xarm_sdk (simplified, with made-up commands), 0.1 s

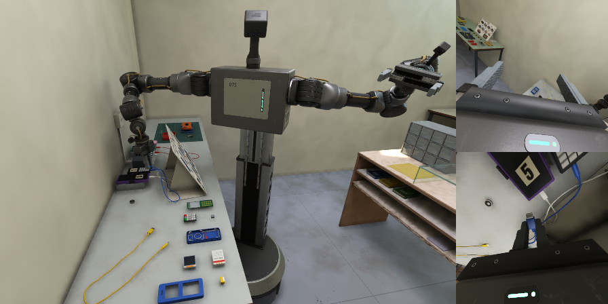R 311 -442 136, 0 16 -99, -99 -12 -2, 15. L 349 519 612, 91 -41 -11, -38 -90 20, 110. Base. Camera 1130 327 696, -84 -34 -41, -39 92 2
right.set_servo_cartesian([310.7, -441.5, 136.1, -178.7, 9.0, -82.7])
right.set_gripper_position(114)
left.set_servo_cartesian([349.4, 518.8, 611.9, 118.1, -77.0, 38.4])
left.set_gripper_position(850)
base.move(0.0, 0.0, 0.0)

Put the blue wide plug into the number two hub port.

right.set_servo_cartesian([259.1, -461.3, 132.9, -179.3, 9.0, -77.5])
right.set_gripper_position(3)
left.set_servo_cartesian([349.7, 518.8, 611.8, 118.2, -77.0, 38.3])
